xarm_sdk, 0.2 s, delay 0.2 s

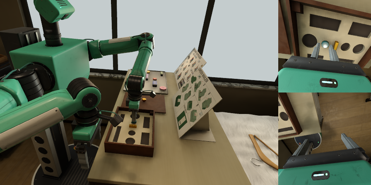R 405 -395 1032, 0 0 -100, 9 -100 0, 110. L 471 -28 897, 1 0 -100, 9 -100 0, 30. Base. Camera 608 -749 1469, -14 86 -49, 98 19 4
right.set_servo_cartesian([405.3, -394.6, 1032.3, -179.8, -0.2, 5.2])
right.set_gripper_position(848)
left.set_servo_cartesian([470.9, -27.9, 897.2, -180.0, -0.4, 5.2])
left.set_gripper_position(235)
base.move(0.0, 0.0, 0.0)

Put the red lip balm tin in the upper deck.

right.set_servo_cartesian([405.0, -393.9, 1032.7, -179.9, -0.3, 5.2])
left.set_servo_cartesian([476.3, 58.4, 921.0, -180.0, -0.3, 5.2])
left.set_gripper_position(413)
